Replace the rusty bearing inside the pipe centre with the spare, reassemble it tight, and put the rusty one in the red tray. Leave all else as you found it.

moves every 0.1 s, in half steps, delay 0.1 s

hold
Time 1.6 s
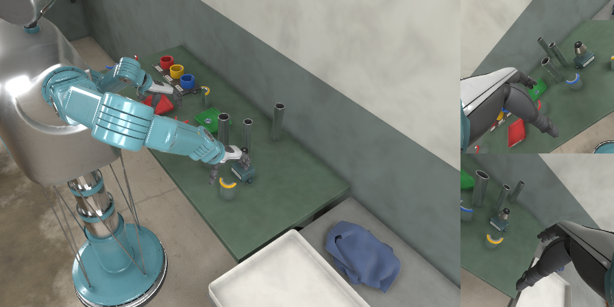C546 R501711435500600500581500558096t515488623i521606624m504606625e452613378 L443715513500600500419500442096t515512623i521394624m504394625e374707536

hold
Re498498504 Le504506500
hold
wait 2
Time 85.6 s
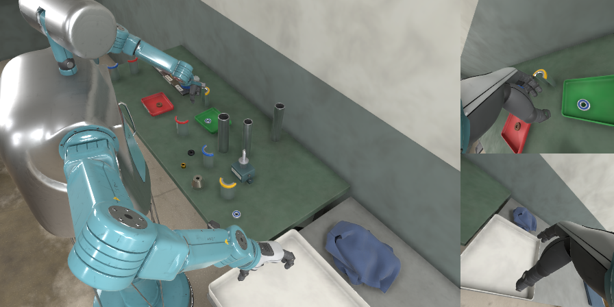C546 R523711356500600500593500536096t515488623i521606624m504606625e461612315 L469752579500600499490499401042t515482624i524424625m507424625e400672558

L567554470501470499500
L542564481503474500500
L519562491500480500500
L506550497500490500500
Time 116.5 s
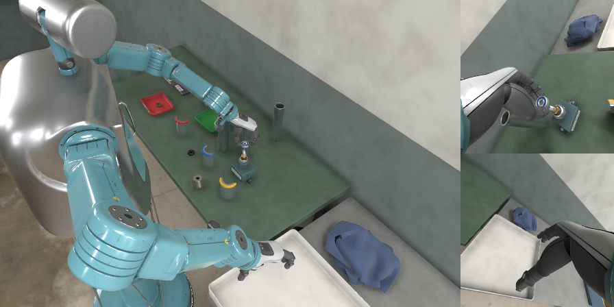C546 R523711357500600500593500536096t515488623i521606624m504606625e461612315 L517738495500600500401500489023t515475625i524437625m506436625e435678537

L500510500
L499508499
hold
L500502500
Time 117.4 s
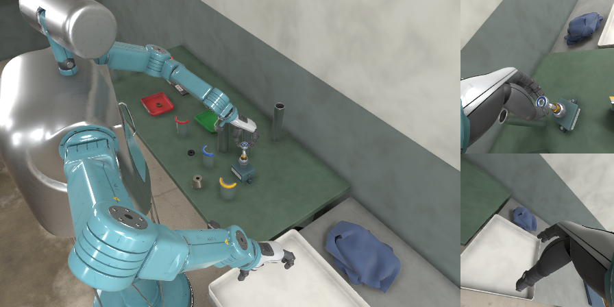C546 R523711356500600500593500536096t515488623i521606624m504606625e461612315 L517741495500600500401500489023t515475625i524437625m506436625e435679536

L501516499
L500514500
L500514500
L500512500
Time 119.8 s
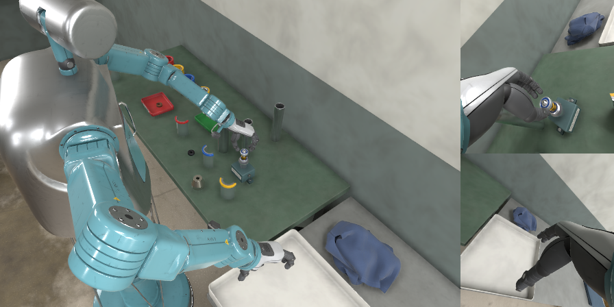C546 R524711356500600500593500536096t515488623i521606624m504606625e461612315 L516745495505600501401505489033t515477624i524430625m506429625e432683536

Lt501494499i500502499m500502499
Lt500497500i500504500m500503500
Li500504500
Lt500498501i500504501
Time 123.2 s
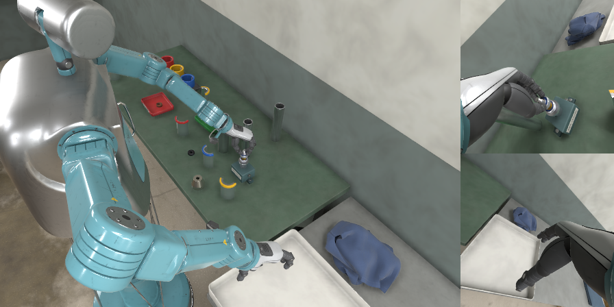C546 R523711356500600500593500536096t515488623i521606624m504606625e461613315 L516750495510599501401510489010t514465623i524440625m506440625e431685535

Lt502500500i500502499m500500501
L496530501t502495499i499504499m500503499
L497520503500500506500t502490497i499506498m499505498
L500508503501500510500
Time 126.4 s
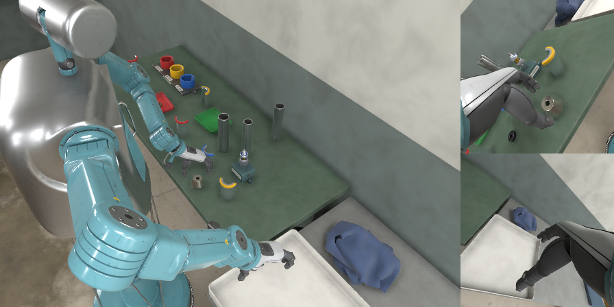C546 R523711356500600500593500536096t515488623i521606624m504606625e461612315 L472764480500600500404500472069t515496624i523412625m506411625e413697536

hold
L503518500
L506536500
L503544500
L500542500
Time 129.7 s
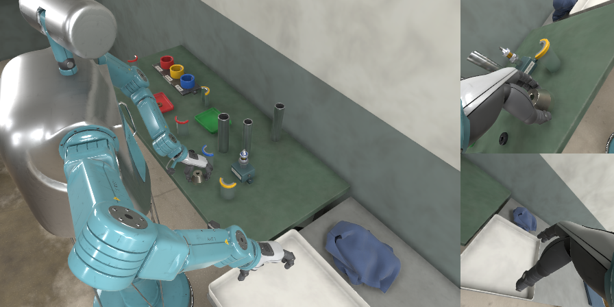C546 R523711356500600500593500536096t515488623i521606624m504606625e461612315 L473770481500600500404500473046t515486625i524424625m506424625e413699533

L549412516500508500500e532458527
L561416520500508500500e537456523
L568422522500508500500e539456519
L572428524500508500500e539456514
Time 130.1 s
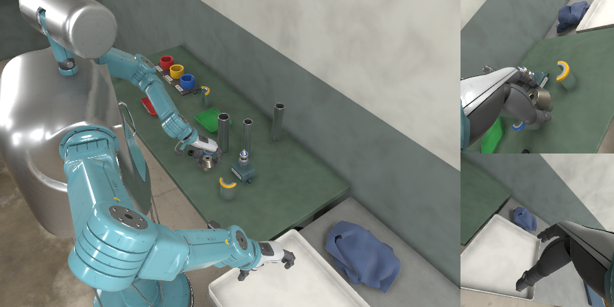C546 R524711357500600500593500536096t515488623i521606624m504606625e461612315 L484752484500600500402500479046t515486624i524424625m506424625e419691539

L579434526500508500500e539458508
L583440527500508500500e541458504
L585448529500508500500e540460499
L585460529500506500500e539466492
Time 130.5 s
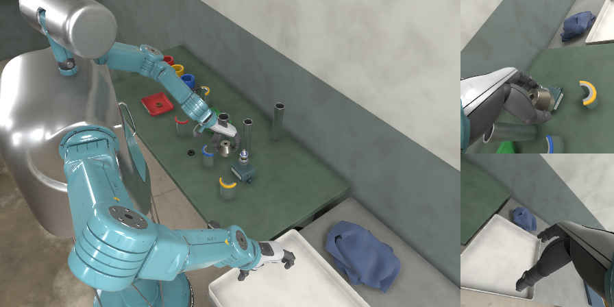C546 R524711357500600500593500536096t515488623i521606624m504606625e461612315 L501739490500600500401500485046t515486624i524424625m506424625e427682541

L578476527499506499500e535476488
L557498519500506497500e525490486
L535516512e515500487
L512520505
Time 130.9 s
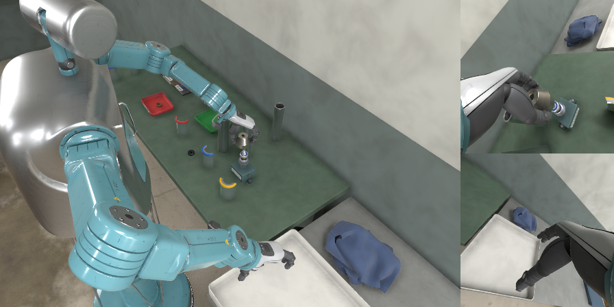C546 R524712357500600500593500536096t515488623i521606624m504606625e461612315 L516736495500600500401500489046t515486624i524424625m506424625e435676539

L503514500500500500500
L499510499
L500506500
hold
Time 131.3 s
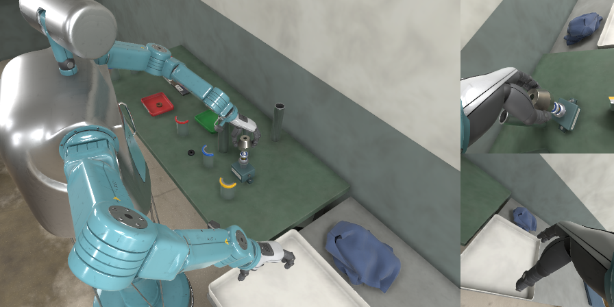C546 R523711357500600500593500536096t515488623i521606624m504606625e461612315 L517740495500600500401500489046t515486624i524424625m506424625e435677537

hold
hold
L500514500
L501530501
L500538500
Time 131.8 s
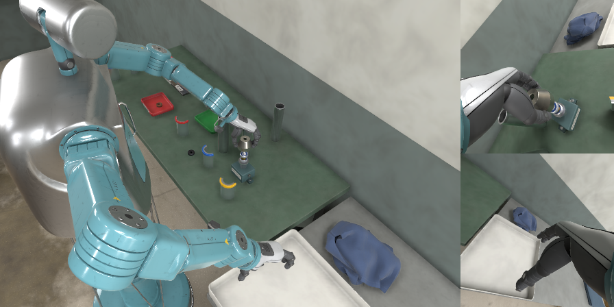C546 R524711356500600500593500536096t515488623i521606624m504606625e461612315 L517741495500600500401500489046t515486624i524424625m506424625e435678537

L500536500
L500526500
L499518499
L500512500
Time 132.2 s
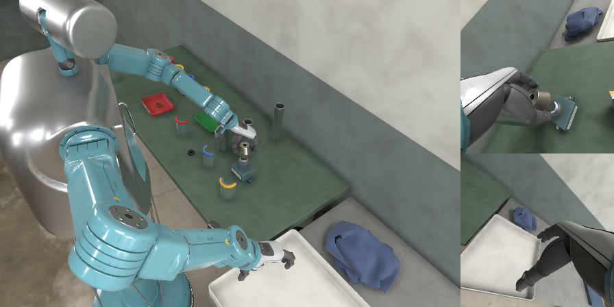C546 R524711357500600500593500536096t515488623i521606624m504606625e461612315 L517749495500600500401500489046t515486624i524424625m506424625e435682534

L500512500
L500512500
L500512500
L500512500
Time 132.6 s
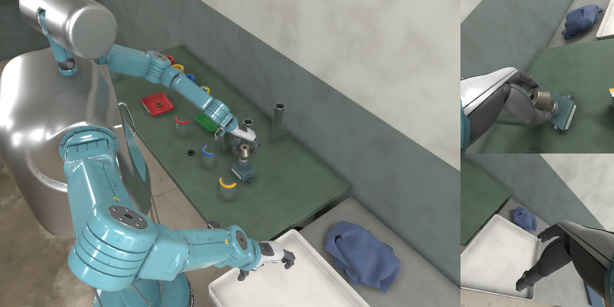C546 R523711356500600500593500536096t515488623i521606624m504606625e461612315 L517751495500600500401500489046t515486624i524424625m506424625e435683533

L500514500
L499516499
L500514500
hold
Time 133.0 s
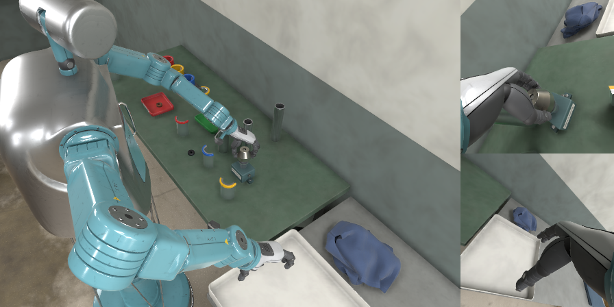C546 R523711356500600500593500536096t515488623i521606624m504606625e461612315 L517755495500600500401500489046t515486624i524424625m506424625e435685532

hold
hold
L500506500
L500514500
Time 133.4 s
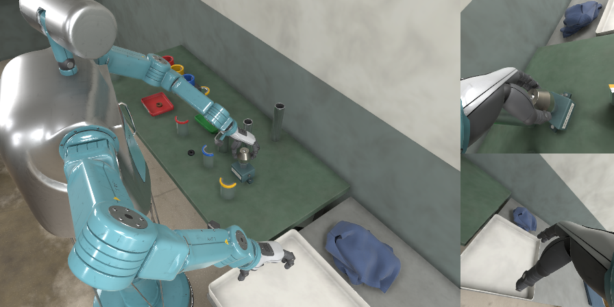C546 R523711356500600500593500536096t515488623i521606624m504606625e461612315 L517756495500600500401500489046t515486624i524424625m506424625e435685531

L499518499
L499518499
L497518500
L497522500
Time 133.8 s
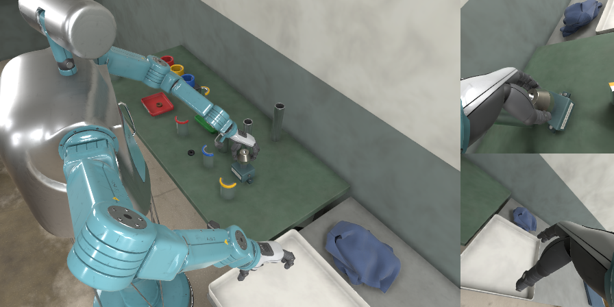C546 R523711356500600500593500536096t515488623i521606624m504606625e461612315 L517758495501600500401501489046t514486624i524424625m506425625e434686530

L497522500
hold
L496512501
L496504501e503494503
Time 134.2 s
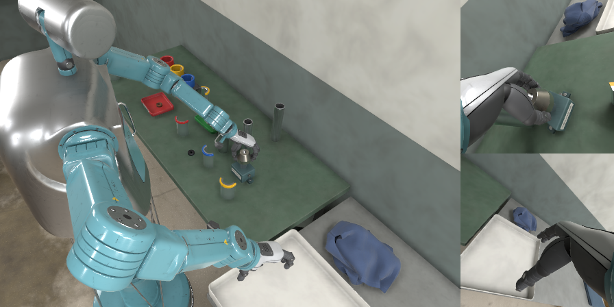C546 R523711356500600500593500536096t515488623i521606624m504606625e461613315 L517758495501600500401501489046t514486624i524425625m505425625e434686530

L497500500
L497496500
hold
hold
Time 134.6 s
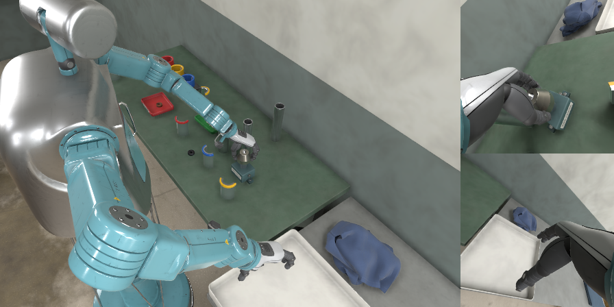C546 R524712356500600500593500536096t515488623i521606624m504606625e461612315 L517758495500600500401500489046t514486624i524424625m505425625e435685531

hold
L500498500500498500500t502481498i499509499m500509498
Lt499500500i500500501m500501500
L500496500t500501500i500499500m500499500
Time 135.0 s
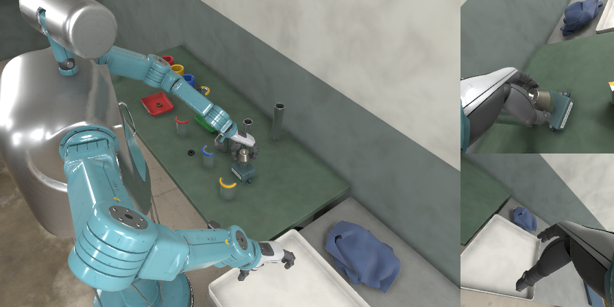C546 R524711356500600500593500536096t515488623i521606624m504606625e461612315 L517758495500600500401500488047t514487624i524424625m505425625e435685531

L500496500500502500500t500501500i500499500m500498500
Lt500501500i500498500m500498500
L500498500t500502500i500497500m500498500
L500488500t501506500i500492500m500492500
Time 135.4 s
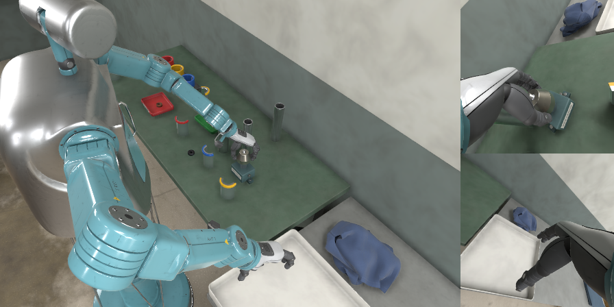C546 R523711356500600500593500536096t515488623i521606624m504606625e461612315 L517757495500600500401500489053t514489624i524421626m505422626e435685531

L500478500t501506500i500492500m501491500
L500468500t501504500
L500468500
L500478500t500499500
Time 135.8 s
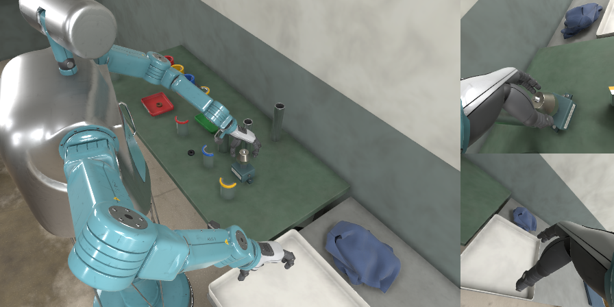C546 R523711356500600500593500536096t515488623i521606624m504606625e461612315 L517751495500600500401500489066t515495624i524413626m506413626e435683533

hold
L500500500
hold
L500498500t500497500i499502500m500503500
L500482500t500491500i499507500m500508500
L500466500t500489500i500511500m500511500
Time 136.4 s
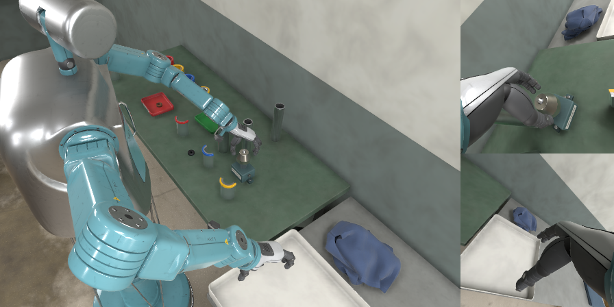C546 R523711356500600500593500536096t515488623i521606624m504606625e461612315 L517750495500600500401500489065t515493624i524413626m506414626e435683534

L500458500t500498500i500500499m500501500
L497458500t501494499i500502499m500503499
L479464500500498500500t500498500i500504500m500503500e492482524
L454472503500494500500t500496500i500505500
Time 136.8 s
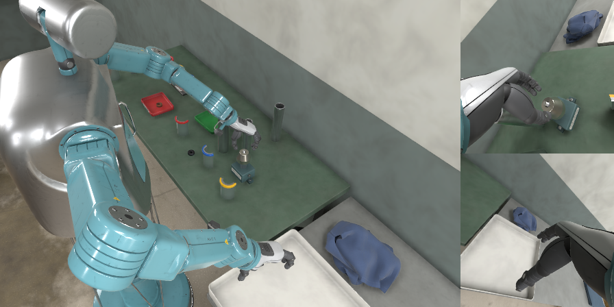C546 R523711356500600500593500536096t515488623i521606624m504606625e461612315 L517742495500600500401500489051t515486624i524419625m506420625e435680536

L429480507500490500500t500499500i500501500m500501500
L410488513499488501500t500493499i500502500m500503499
L402496523499488501500t500499500i500501500m500501500
L403506530501488501500t500495500i500504500m500504500
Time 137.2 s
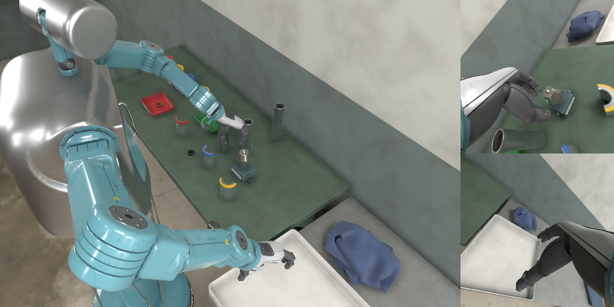C546 R523711356500600500593500536096t515488623i521606624m504606625e461612315 L503737497501600500402500483042t515481624i524423625m506424625e426679544

L406514539501486501500t500503500i500501500m500499500e430494539
L411520545499486501500t500502500m500499500
L416528550499486501500i500499500
L423538555501488501500
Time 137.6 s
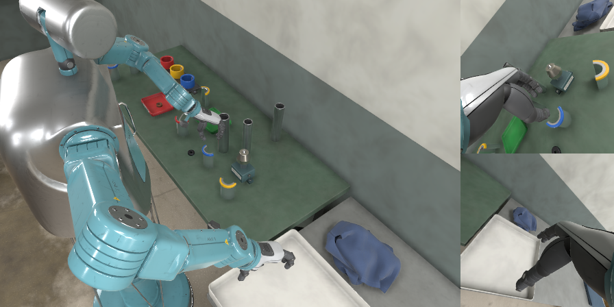C546 R524711356500600500593500536096t515488623i521606624m504606625e461612315 L483740505501600500404500473040t515480624i524426625m506425625e410678553

L433550557501488501500
L440560556500488500500
L453572550500486500500
L467580541500486500500e479514495
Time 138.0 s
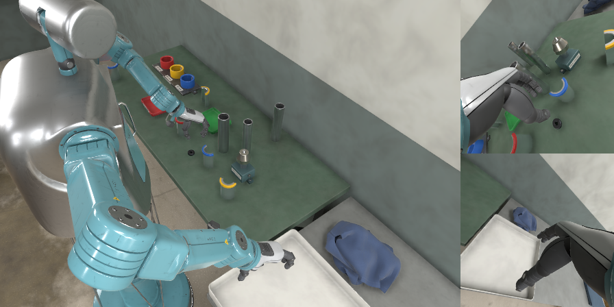C546 R523711356500600500593500536096t515488623i521606624m504606625e461612315 L466752518500600500407500463041t515481624i524425625m506425625e393677557

L480576526500490500500
L491564511500492500500
L497546503
L499532501
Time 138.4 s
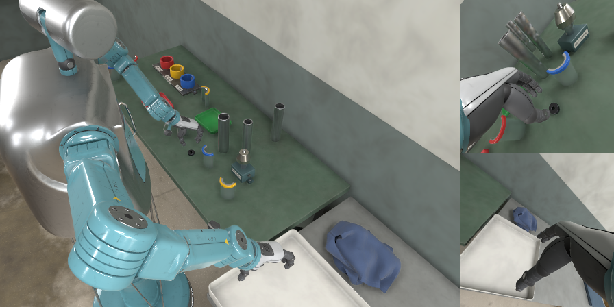C546 R523711357500600500593500536096t515488623i521606624m504606625e461612315 L463765523500600500410500457041t515481624i524425625m506425625e392681555

L500518500
L500510500
L501504501
hold
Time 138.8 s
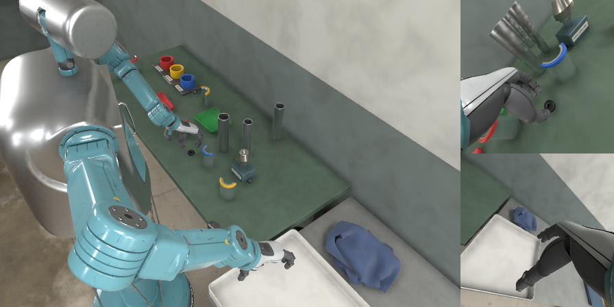C546 R523711356500600500593500536096t515488623i521606624m504606625e461612315 L462770523500600500410500456041t515481624i524425625m506425625e393684553

hold
L500514500
L500530503
L500538503
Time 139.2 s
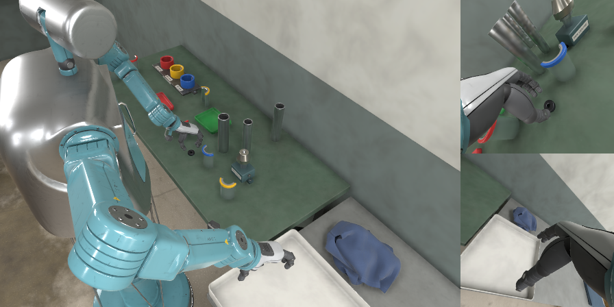C546 R523711356500600500593500536096t515488623i521606624m504606625e461612315 L462771523500600500410500456041t515481624i524425625m506425625e393684553

L499536501
L500524500
L500512500
hold
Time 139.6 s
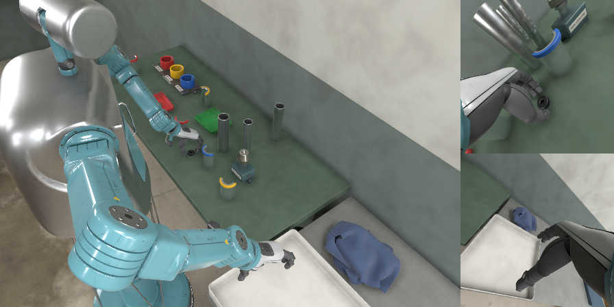C546 R523711356500600500593500536096t515488623i521606624m504606625e461612315 L462779523500600500410500456041t515481624i524425625m506425625e393688550

hold
hold
L499504499t500495500i500505500m500505500
L499506499
Li500505500m500505500
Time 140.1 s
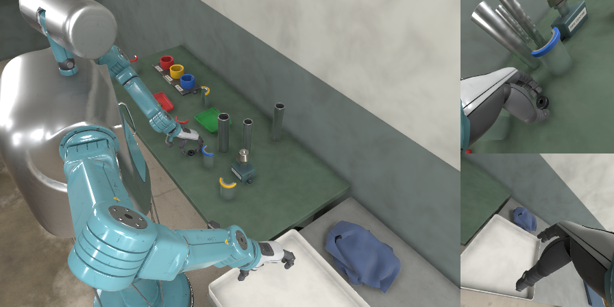C546 R523711356500600500593500536096t515488623i521606624m504606625e461612315 L462779523500600500410500456039t515481624i524427625m506427625e393688550

Li500505500m500505500
Lt501496500i500505500m500505500
Li500505500m500505500
Lt501495500i500505500m500505500
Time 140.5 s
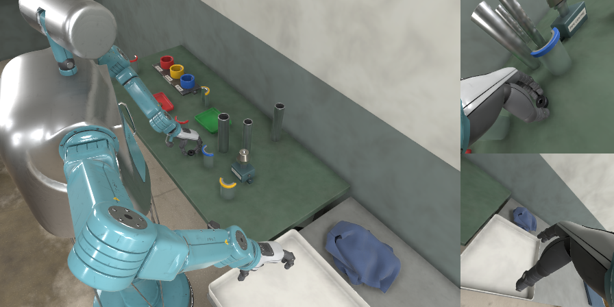C546 R523711356500600500593500536096t515488623i521606624m504606625e461612315 L462779523500600500410500456030t515478624i524433625m506433625e394688550

Li500505500m500505500
Lt500495500i500505500m500505500
Lt500499500i500506500m500499500
Lt500497499i500501499m500501499
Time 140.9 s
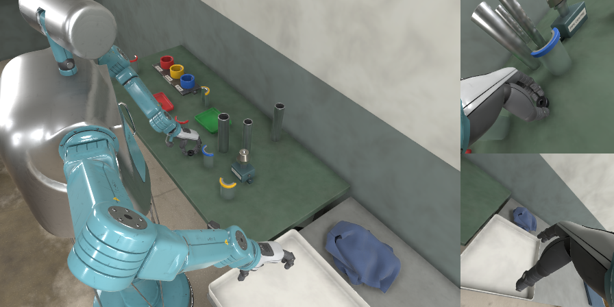C546 R523711356500600500593500536096t515488623i521606624m504606625e461612315 L462779523500600500410500456025t515477625i524437626m506438626e394688550

L499504501t501492499i499502499m500503499
L497488500t501487497i499504498m500506498
L499466501t501486497i499505498e499478514
L503442500500508500500t501487497i499507498m500506497
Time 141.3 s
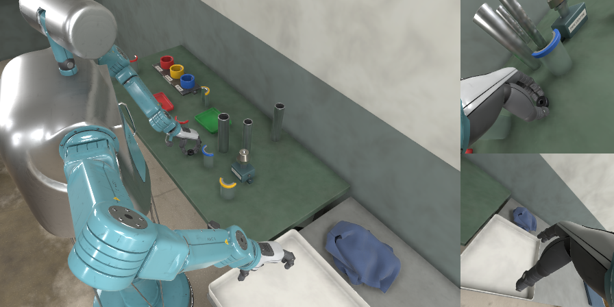C546 R523711357500600500593500536096t515488623i521606624m504606625e461612315 L462776523500600500410500456023t515475624i524438625m506438625e393686551

L506428497500514500500
L512416492500520500500
L522410488500522500500
L534410483500522500500
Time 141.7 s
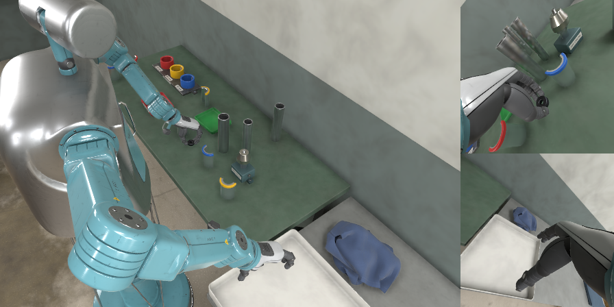C546 R523711356500600500593500536096t515488623i521606624m504606625e461612315 L464761522500600500406500466023t515475624i524438625m507438625e392679556

L544416477500522500500
L555426472500524500500e541472509
L564434467499522501500
L572444463499516501500
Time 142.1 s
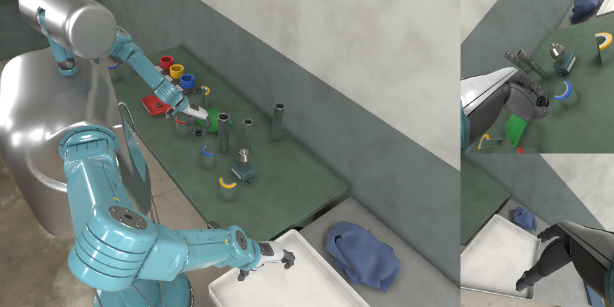C546 R523711356500600500593500536096t515488623i521606624m504606625e461612315 L474744517500600500401500483023t515475624i524438625m507438625e396672559

L577456460500510500500
L583466458
L585476457
L586484455500500500500e584504459
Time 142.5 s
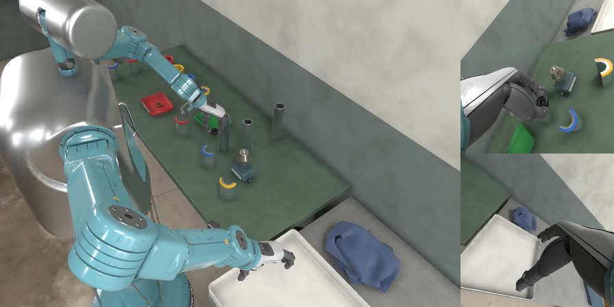C546 R523711356500600500593500536096t515488623i521606624m504606625e461612315 L491735508500600500401500489023t515475624i524438625m507438625e411672556

L586492455
L585502457
L579512459
L561518469
